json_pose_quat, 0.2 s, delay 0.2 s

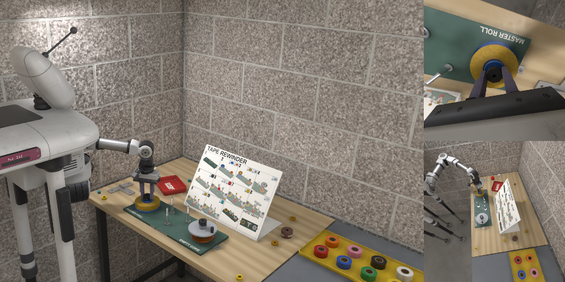R 653 109 73, 0 0 -100, -49 87 0, 32. Base. Camera -405 -1215 996, 69 62 -36, 68 -74 3
{"arm": {"position": [0.653, 0.109, 0.073], "rotation": [0.000, 0.251, -0.968, -0.001], "gripper": 0.032}, "base": [0.000, 0.000, 0.000]}

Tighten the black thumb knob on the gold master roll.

{"arm": {"position": [0.653, 0.110, 0.072], "rotation": [0.000, -0.174, -0.985, -0.001], "gripper": 0.000}}
